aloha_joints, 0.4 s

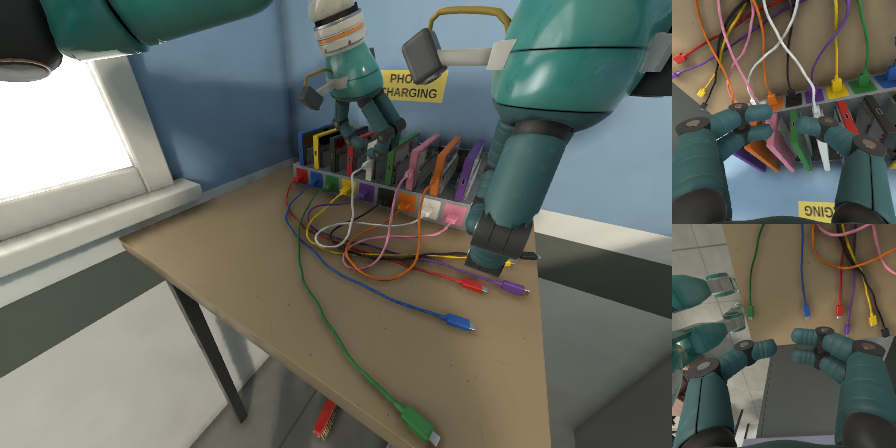R joints 88 31 -67 107 84 -95 99, 366 14 142, 0 1 -100, 99 -11 0, 14, tips 0 -16 129, 12 15 131, -12 15 130. L joints 64 51 -41 94 67 -85 -68, 566 186 138, 30 -19 -93, 43 90 -4, 22, tips 0 20 129, 12 -19 130, -12 -19 130. Torso joints 478. Base. Head 29 32. Camera 187 43 252, 74 40 -53, 48 -88 0
[1.120, 0.890, -0.707, 1.644, 1.172, -1.475, -1.184, 0.17, 0.000, 0.020, 0.129, 0.012, -0.019, 0.130, -0.012, -0.019, 0.130, 1.536, 0.541, -1.171, 1.875, 1.469, -1.656, 1.736, 0.11, 0.000, -0.016, 0.129, 0.012, 0.015, 0.131, -0.012, 0.015, 0.130, 0.478, 0.000, 0.000, 0.000, 0.498, 0.562]

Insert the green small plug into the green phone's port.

[1.172, 0.850, -0.709, 1.577, 1.375, -1.533, -1.569, 0.18, 0.000, 0.020, 0.129, 0.012, -0.019, 0.130, -0.012, -0.019, 0.130, 1.464, 0.343, -1.286, 1.809, 1.319, -1.595, 1.976, 0.11, 0.000, -0.016, 0.129, 0.012, 0.015, 0.131, -0.012, 0.014, 0.131, 0.478, 0.000, 0.000, 0.000, 0.498, 0.562]
